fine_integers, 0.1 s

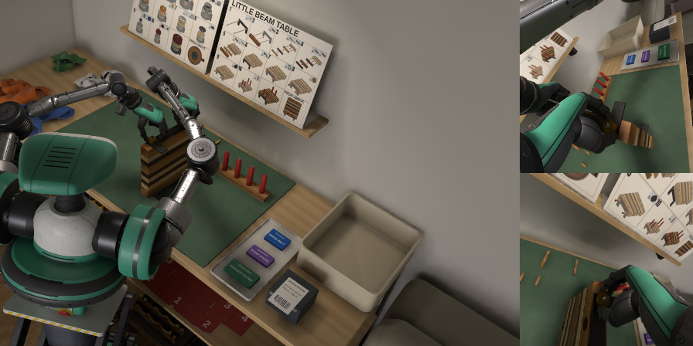R 652 -130 1085, 0 0 -100, 65 -76 0, 22, tips 12 27 124, 24 64 125, 7 65 125, -9 40 58, -21 40 53. L 520 -58 1085, 0 0 -100, -26 97 0, 22, tips 17 -28 124, 24 -66 125, 6 -65 125, -9 -40 59, -22 -39 53. Base. Camera -799 -521 2232, 74 5 -67, 19 -97 14
65171,-12987,108525,29427,10966,55,2219,1224,2722,12426,2436,6420,12491,670,6463,12510,-948,4036,5844,-2111,3973,5271,51971,-5764,108536,4144,-31112,66,2199,1655,-2823,12433,2380,-6570,12519,572,-6475,12463,-944,-4018,5858,-2151,-3947,5290,0,0,0

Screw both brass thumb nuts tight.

65135,-13048,108476,27013,16032,52,2451,1324,2622,12426,2436,6720,12491,670,6663,12510,-959,4015,5888,-2060,3975,5287,51922,-5811,108599,9753,-29863,-117,2450,1655,-2623,12433,2280,-6770,12519,572,-6675,12463,-954,-4001,5902,-2128,-3932,5279,-3,3,0
